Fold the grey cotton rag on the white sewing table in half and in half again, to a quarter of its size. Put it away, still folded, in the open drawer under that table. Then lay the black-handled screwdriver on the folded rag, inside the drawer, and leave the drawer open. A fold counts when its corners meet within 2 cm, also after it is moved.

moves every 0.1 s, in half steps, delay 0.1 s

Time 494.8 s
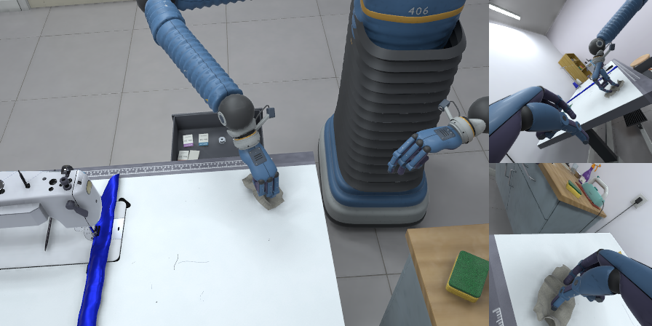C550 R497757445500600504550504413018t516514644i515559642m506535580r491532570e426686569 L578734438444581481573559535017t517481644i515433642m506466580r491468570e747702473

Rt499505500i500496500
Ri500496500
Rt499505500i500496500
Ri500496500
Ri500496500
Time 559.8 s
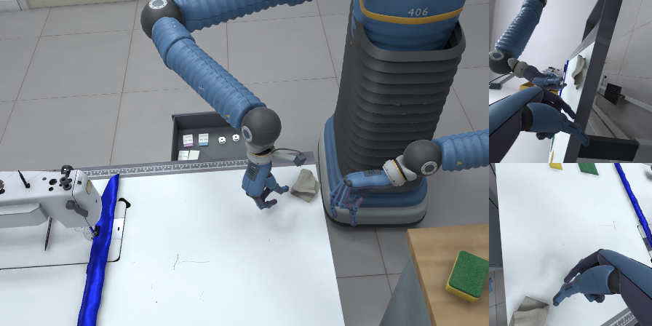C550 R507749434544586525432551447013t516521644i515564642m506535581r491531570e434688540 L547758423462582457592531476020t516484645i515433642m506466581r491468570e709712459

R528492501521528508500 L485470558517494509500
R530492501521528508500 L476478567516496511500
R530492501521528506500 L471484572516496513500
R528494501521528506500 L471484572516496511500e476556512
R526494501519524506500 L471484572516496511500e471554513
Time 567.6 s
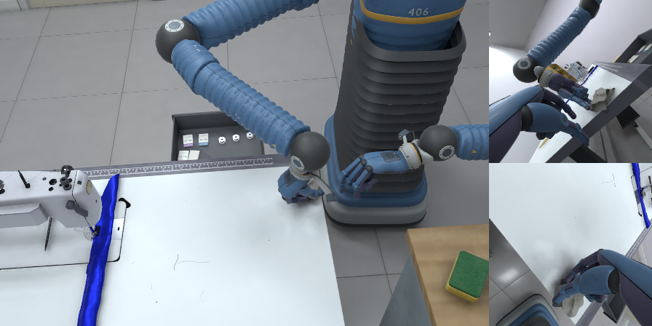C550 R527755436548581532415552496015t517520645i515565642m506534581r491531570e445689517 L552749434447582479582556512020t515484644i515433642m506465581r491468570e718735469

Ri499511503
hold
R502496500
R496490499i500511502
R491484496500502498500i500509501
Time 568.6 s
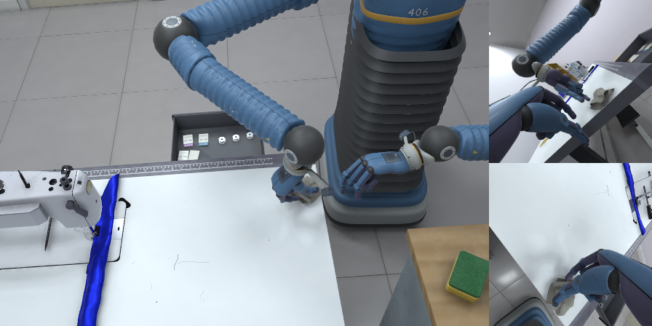C550 R523749435545583532415551487017t517520645i515569644m506534581r491531570e444688519 L552749433447582479582556512020t515484644i515433642m506465581r491468570e718735469

R476470512481448515500
R478474518479446515500e482484531
R484478521479446513500e479486537
R491484519479444502500e478496543
R498494514483442495500
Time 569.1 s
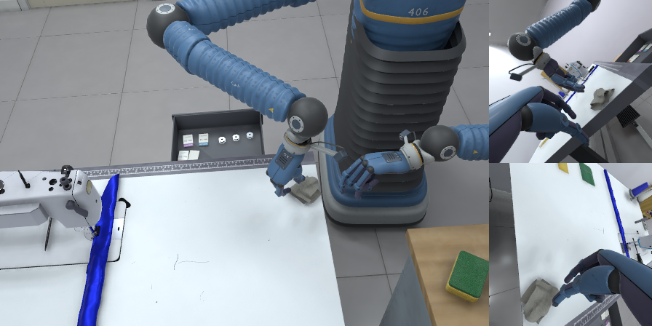C550 R516744439519593532428535441015t517520645i515565643m506534581r491531570e440683527 L552749434447582479582556512020t515484644i515433642m506465581r491468570e718735469

R500492512485442491500
R501494514485442491500t498499499
R501496516483442491500
R501496516484442489500
R503496517486442489500e483504550
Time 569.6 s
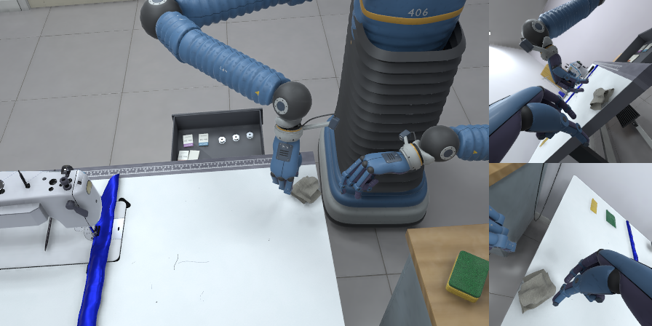C550 R515744442509596526473527408014t517521645i515565643m506535581r491531570e433686541 L552749433447582479582556512020t515484644i515433642m506465581r491468570e718735469

R503498517485442491500t498498499m500500501e486502546
R503498519485442491500e485504548
R503500519486442489500
R503496519486442489500
R501498518486442489500
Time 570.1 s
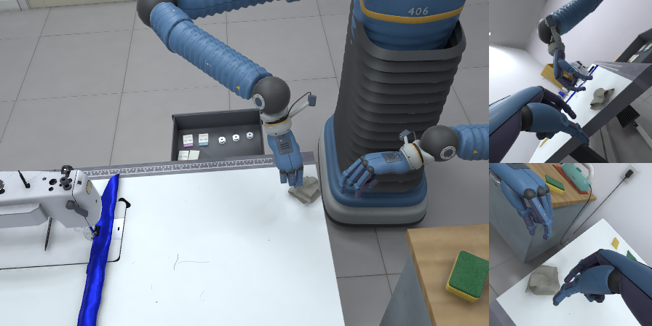C550 R515744445506598517527514405013t517521644i515565643m506535581r491531570e429686554 L552749434447582479582556512020t515484644i515433642m506465581r491468570e718734469

R501498516486442489500
R501498516485442491500m500500501
R503498517485444491500
R501496514487450492500t499497499
R500498512491462494500
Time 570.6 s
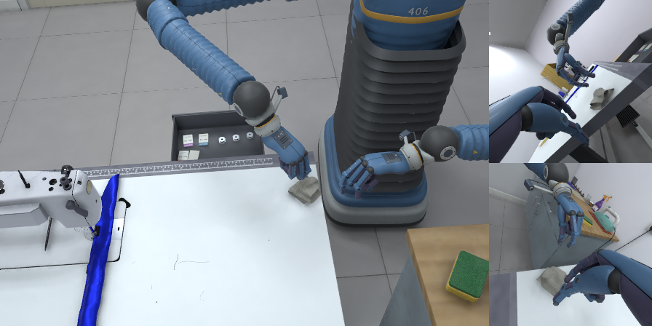C550 R515744449508599507572499431013t517521644i515565643m506535581r491531570e427688562 L552749433447582479582556512020t515484644i515433642m506465581r491468570e718735469

R501496508495474495500
R503498507496488497500
hold
R502496502
hold
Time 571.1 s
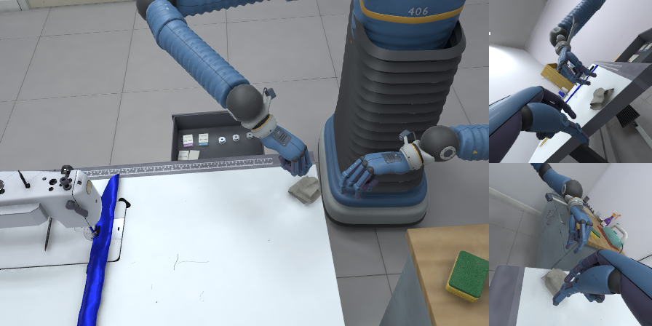C550 R515744450510599504582494443013t517521644i515565643m506535581r491531570e427689564 L552749434447582479582556512020t515484644i515433642m506465581r491468570e718735469

R502496500
hold
hold
R502496500
hold
Rt499497498
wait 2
R508504501501504504500
R512512502501508508500
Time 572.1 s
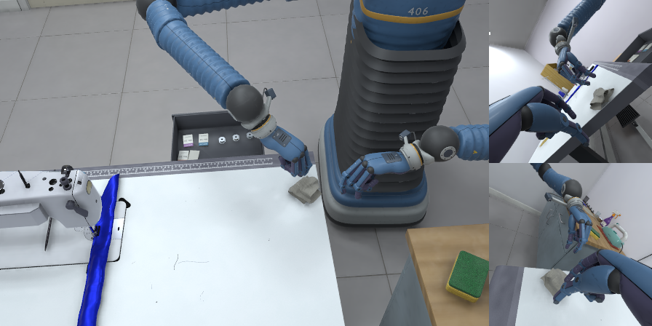C550 R515745450509599504582495443011t517524644i515565643m506535581r491531570e427689563 L552749433447582479582556512020t515484644i515433642m506465581r491468570e718735469

R518520501500512512500
R520524502500516512500
R518522501498514510500e503500484
R512518502499508508500e502498486
R508518501
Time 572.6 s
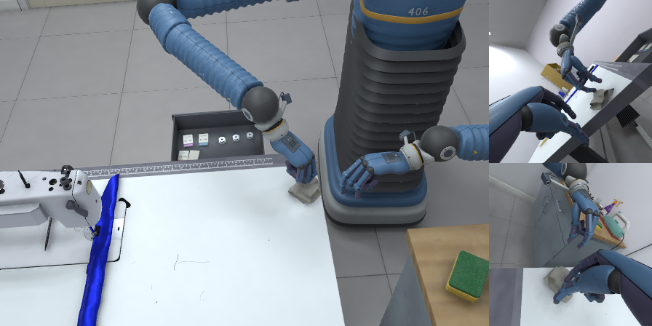C550 R519751450501600504575502434011t517524644i515565643m506535581r491531570e428689560 L552750433447582479582556512020t515484644i515433642m506465581r491468570e718735469

R506520501500502502500t498495499
R504520503
R502518502
R502510502
Rm500499500
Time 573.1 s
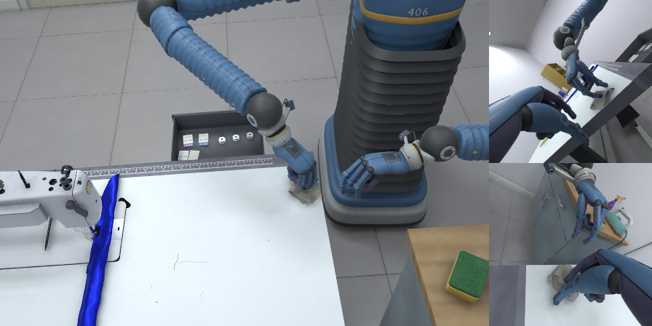C550 R519757450499600503574503433012t517522644i515564642m506535581r491531570e428690559 L552749434447582479582556512020t515484644i515433642m506465581r491468570e718735469

Rt498497500m500499499
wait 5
R502500502
hold
hold
Rt498503500i500497500
Rt499505500i500495500
Ri500495500
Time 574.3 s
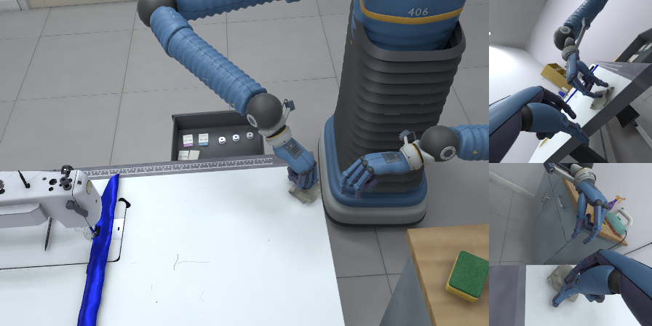C550 R519757450500600503574502433014t516520645i515563642m506534580r491531570e428690559 L552749433447582479582556512020t515484644i515433642m506465581r491468570e718735469

Rt499504499i500496500
Rt499504499i500496500
Rt499505500i500496501
Rt499505500
Rt499505500i500496501
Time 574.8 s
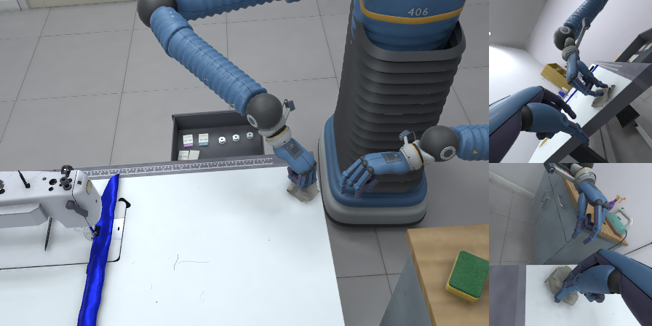C550 R519757450500600503574503433003t516526644i515555642m506535580r491531570e428690559 L552749433447582479582556512020t515484644i515433642m506465581r491468570e718735469

Ri500495500
Ri500495500
Ri500495500
Rt499504499i500495500
Ri500495500
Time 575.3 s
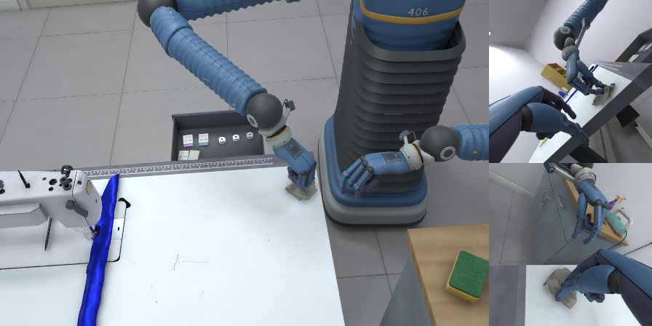C550 R519757450499600503574503433000t516528644i515549642m506535580r491531570e428690559 L552749433447582479582556512020t515484644i515433642m506465581r491468570e718735469

Ri500494500
Rt499500500i500498499
Rt499507500i501493497m500499499r500500499
Rt499513499i502488494m501500496r500500497
Rt500517499i503485493r500500496
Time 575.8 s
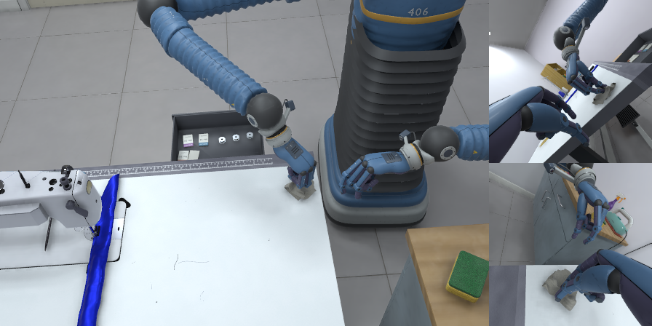C550 R519757450499600503574503433000t516528644i515545643m506535580r491531570e428690559 L552749433447582479582556512020t515484644i515433642m506465581r491468570e718735469

Rm500500496r500500496
Rm500500496r500501496
Rm500500496r500501496
Rm500500496r500501497
Rr500501497
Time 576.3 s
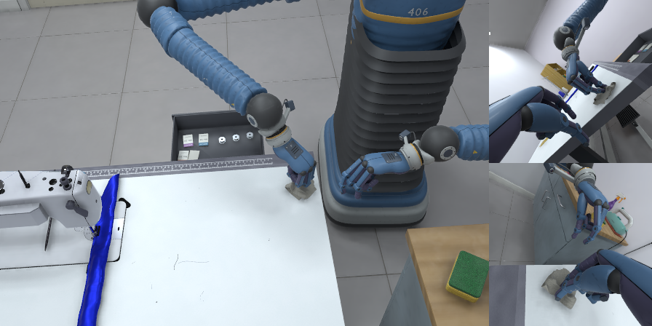C550 R519757450499600503574503433000t517529644i517545643m506536576r491532563e428690559 L552749434447582479582556512020t515484644i515433642m506465581r491468570e718735469

Rm501500496r500501497
Rr500501497
R502494500502502500500m500500496r500501498 L502498500500500502500
R502488498502506498500m500500496r500502498 L500502500
R503480494504510499500 L496506497502500502500
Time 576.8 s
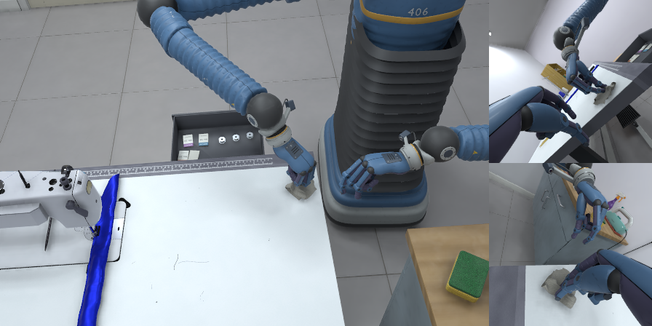C550 R519756450500600504573503432000t517529644i517545643m506536573r491534559e428690559 L552750433447582479582556512020t515484644i515433642m506465581r491468570e718735469

R501472494504514499500m501500496 L495508495504500503500
R501472492504514499500 L495512495504500503500
R499474492504514499500 L495512495503500505500
R497478491505518497500m500500496 L495512495
R495480493505524495500 L495512495502498502500
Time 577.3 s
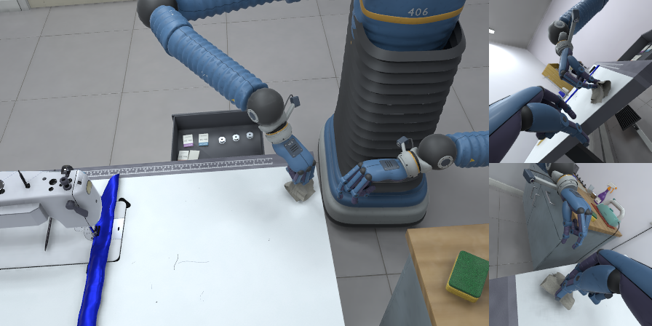C550 R519751447502600508564505423000t517530644i518545643m507536572r491535558e428689557 L550753432445581481580558513020t515484644i515433642m506465581r491468570e717737469

R495482493505528493500 L493512495504498503500
R494482491503530492500m500501496 L493512493503500505500
R492482490503532492500 L495512493503500505500
R490482490506534491500 L495512495
R490482490506534491500 L495512495504498503500
